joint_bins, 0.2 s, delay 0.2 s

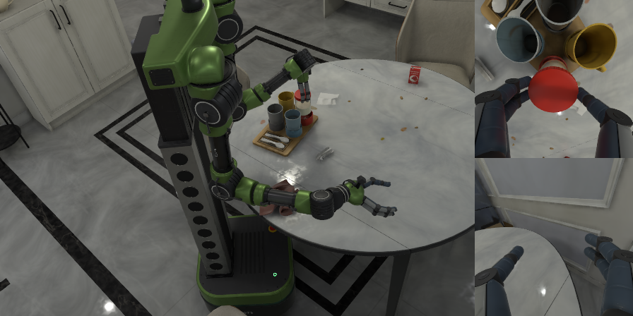R joints 24 -11 110 73 -63 25, 582 -291 989, 96 -7 -26, -8 -100 0, 95, tips 0 -57 146, 12 55 146, -12 55 146. L joints 18 -10 126 -41 -104 -114, 354 384 923, 0 1 -100, -16 99 1, 64, tips 0 41 145, 12 -41 147, -12 -41 147. Torso joints 665. Base. Camera 277 -1228 2188, -12 70 -71, 99 2 -15

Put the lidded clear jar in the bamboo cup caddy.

128 128 128 128 128 128 193 128 128 128 128 128 128 128 128 128 128 125 120 129 137 136 100 128 128 128 128 128 128 128 128 128 128 128 128 128
